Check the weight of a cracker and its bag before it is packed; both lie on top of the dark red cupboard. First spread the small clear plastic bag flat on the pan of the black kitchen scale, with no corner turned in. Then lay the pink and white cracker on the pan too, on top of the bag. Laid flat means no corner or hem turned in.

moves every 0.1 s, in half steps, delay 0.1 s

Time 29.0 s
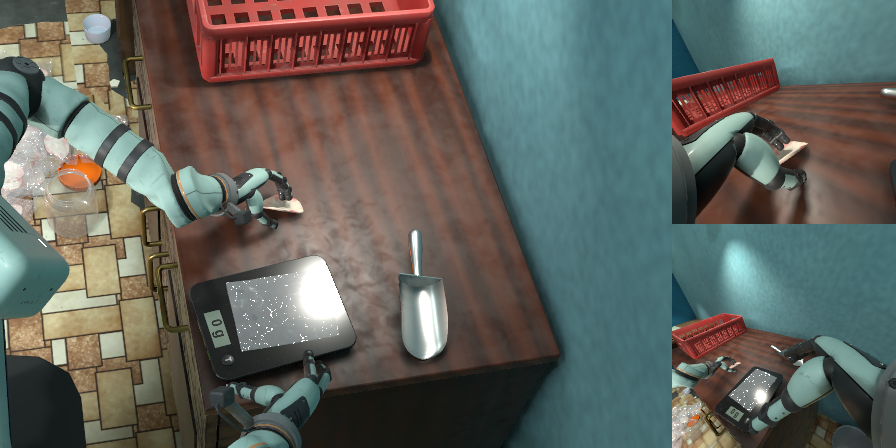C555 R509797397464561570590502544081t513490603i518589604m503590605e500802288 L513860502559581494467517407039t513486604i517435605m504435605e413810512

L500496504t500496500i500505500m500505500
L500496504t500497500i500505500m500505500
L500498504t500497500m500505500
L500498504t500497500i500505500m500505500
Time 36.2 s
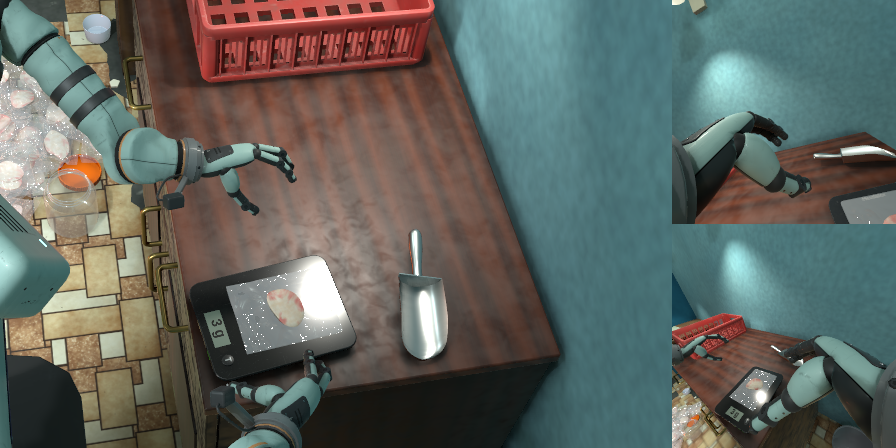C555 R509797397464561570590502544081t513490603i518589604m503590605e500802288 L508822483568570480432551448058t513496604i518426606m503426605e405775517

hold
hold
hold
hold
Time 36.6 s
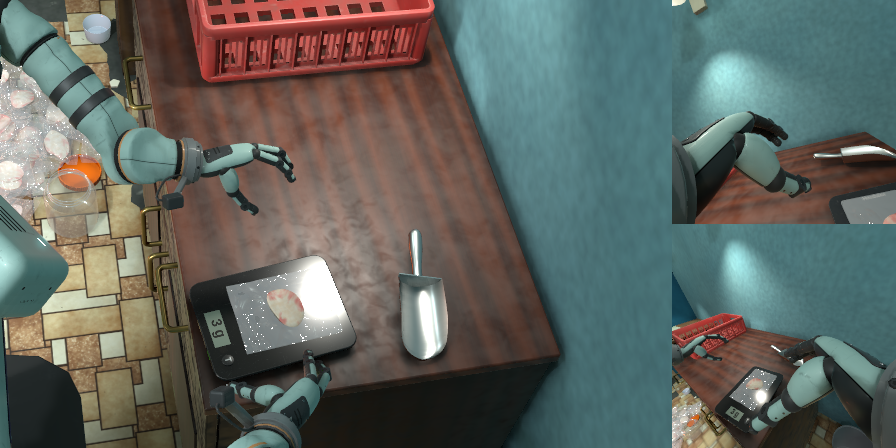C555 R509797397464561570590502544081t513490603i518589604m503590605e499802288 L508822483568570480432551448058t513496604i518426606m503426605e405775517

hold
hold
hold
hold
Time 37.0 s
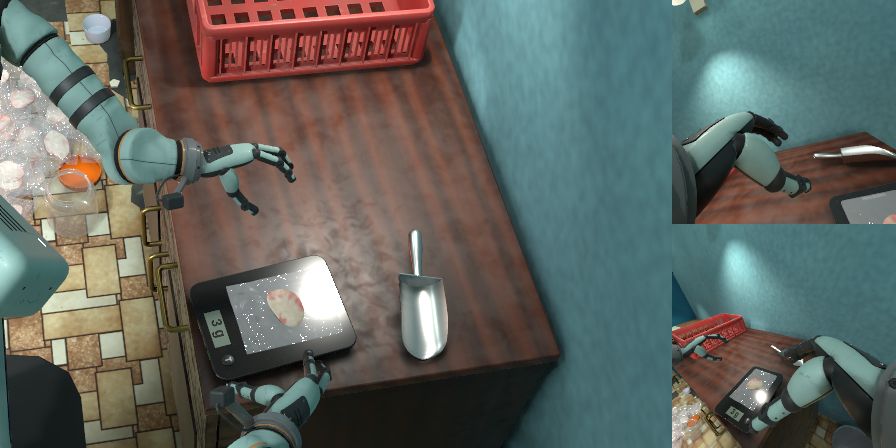C555 R509797397464561570590502544081t513490603i518589604m503590605e499802288 L508822483568570480432551448058t513496604i518426606m503426605e405775517

done
